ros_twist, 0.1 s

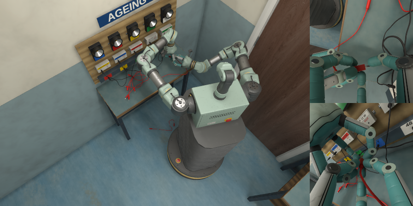R 548 121 979, 61 79 -3, 23 -21 -95, 7, tips 0 -12 147, 11 6 146, -8 6 147. L 559 141 973, 0 -1 -100, 31 95 -1, 31, tips 0 22 132, 23 -13 133, -19 -10 132. Base. Camera -465 433 2298, 45 -6 -89, -21 -98 -3

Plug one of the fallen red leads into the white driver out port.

right_twist: {linear: {x: 0.000, y: 0.000, z: 0.000}, angular: {x: 0.00, y: 0.00, z: 0.00}}
right_gripper: {position: 0.000}
right_thumb: {thumb_x: 0.000, thumb_y: 0.000, thumb_z: 0.000}
right_index: {index_x: 0.000, index_y: 0.000, index_z: 0.000}
right_middle: {middle_x: 0.000, middle_y: 0.000, middle_z: 0.000}
left_twist: {linear: {x: 0.002, y: 0.005, z: 0.008}, angular: {x: 0.00, y: 0.00, z: 0.00}}
left_gripper: {position: 0.032}
left_thumb: {thumb_x: 0.000, thumb_y: 0.000, thumb_z: 0.000}
left_index: {index_x: -0.021, index_y: 0.013, index_z: -0.001}
left_middle: {middle_x: 0.000, middle_y: 0.000, middle_z: 0.000}
cmd_vel: {linear: {x: 0.000, y: 0.000}, angular: {z: 0.00}}
